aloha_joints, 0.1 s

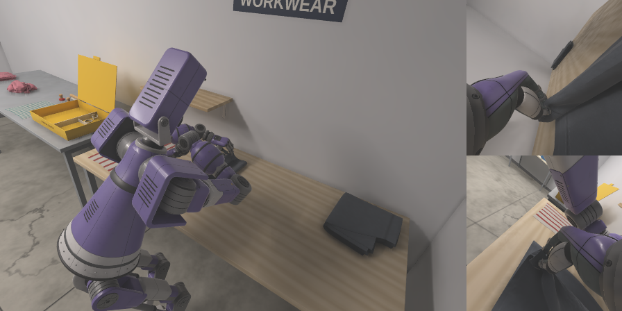R joints 89 -2 -74 115 68 -79 0, 252 200 934, 0 0 -100, -28 96 0, 1, tips 16 44 123, 22 60 124, 4 58 126, -13 55 121. L joints 73 46 -42 67 122 -47 -94, 650 235 873, 51 -31 -81, -28 83 -49, 1, tips 16 -37 125, 20 -54 125, 8 -52 127, -12 -47 122. Torso joints 399. Base. Camera -179 -688 1639, 58 62 -53, 76 -65 7
[1.268, 0.808, -0.732, 1.171, 2.129, -0.816, -1.638, 0.01, 0.016, -0.037, 0.125, 0.020, -0.054, 0.125, 0.008, -0.052, 0.127, -0.012, -0.047, 0.122, 1.558, -0.026, -1.294, 1.999, 1.180, -1.373, 0.003, 0.01, 0.016, 0.044, 0.123, 0.022, 0.060, 0.124, 0.004, 0.058, 0.126, -0.013, 0.055, 0.121, 0.399, 0.000, 0.000, 0.000]

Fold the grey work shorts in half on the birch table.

[1.253, 0.797, -0.705, 1.113, 2.167, -0.865, -1.698, 0.00, 0.019, -0.070, 0.109, 0.020, -0.037, 0.117, 0.005, -0.038, 0.120, -0.012, -0.047, 0.122, 1.620, -0.049, -1.419, 1.942, 1.171, -1.235, 0.039, 0.00, 0.019, 0.069, 0.110, 0.021, 0.046, 0.119, 0.005, 0.047, 0.121, -0.012, 0.055, 0.121, 0.399, 0.000, 0.000, 0.000]
